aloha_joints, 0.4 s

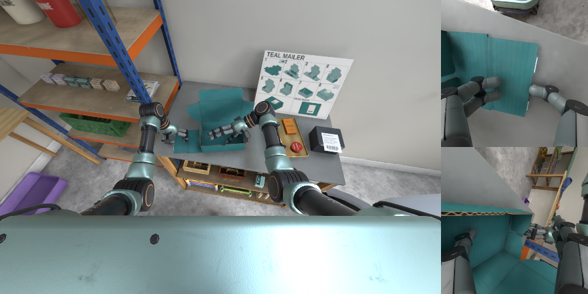R joints 28 -6 64 50 -100 -105, 515 3 76, -19 80 -56, -31 50 81, 126, tips 0 -73 145, 12 74 146, -12 74 147. L joints 23 4 77 17 -99 -82, 543 218 8, 3 -22 -97, -11 97 -23, 42, tips 0 31 130, 12 -28 130, -12 -27 131. Torso joints 703. Base. Head 0 60. Camera 113 1 688, 50 0 -86, 0 -100 0
[0.403, 0.076, 1.340, 0.299, -1.720, -1.438, 0.33, 0.000, 0.031, 0.130, 0.012, -0.028, 0.130, -0.012, -0.027, 0.131, 0.490, -0.109, 1.117, 0.874, -1.749, -1.827, 1.00, 0.000, -0.073, 0.145, 0.012, 0.074, 0.146, -0.012, 0.074, 0.147, 0.703, 0.000, 0.000, 0.000, 0.001, 1.047]

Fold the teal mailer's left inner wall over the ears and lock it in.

[0.418, 0.100, 1.386, 0.406, -1.773, -1.411, 0.22, 0.000, 0.028, 0.129, 0.012, -0.029, 0.130, -0.012, -0.027, 0.131, 0.503, -0.098, 1.042, 0.900, -1.724, -1.871, 1.00, 0.000, -0.100, 0.130, 0.012, 0.073, 0.147, -0.012, 0.074, 0.147, 0.702, 0.000, 0.000, 0.000, 0.002, 1.047]
